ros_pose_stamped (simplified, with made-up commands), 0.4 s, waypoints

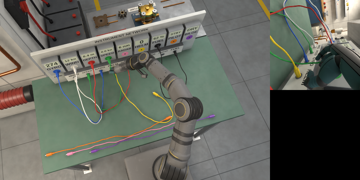R 607 99 135, 50 19 -84, -11 98 15, 21, tips 14 16 90, 14 63 91, 5 36 62. Base. Camera 71 149 1181, 35 -10 -93, -29 -96 -1
pose: {position: {x: 0.6070, y: 0.0987, z: 0.1354}, orientation: {x: -0.031, y: 0.960, z: 0.088, w: 0.265}}
gripper: {position: 0.0210}
thumb: {thumb_x: 0.0138, thumb_y: 0.0162, thumb_z: 0.0904}
index: {index_x: 0.0141, index_y: 0.0632, index_z: 0.0913}
middle: {middle_x: 0.0055, middle_y: 0.0364, middle_z: 0.0619}
base: {forward: 0.0000, left: 0.0000, turn_left: 0.000}

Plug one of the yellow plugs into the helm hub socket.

pose: {position: {x: 0.5184, y: 0.1342, z: 0.1949}, orientation: {x: -0.159, y: 0.937, z: 0.112, w: 0.290}}
gripper: {position: 0.0211}
thumb: {thumb_x: 0.0138, thumb_y: 0.0159, thumb_z: 0.0904}
middle: {middle_x: 0.0055, middle_y: 0.0365, middle_z: 0.0622}
base: {forward: 0.0001, left: -0.0001, turn_left: 0.000}
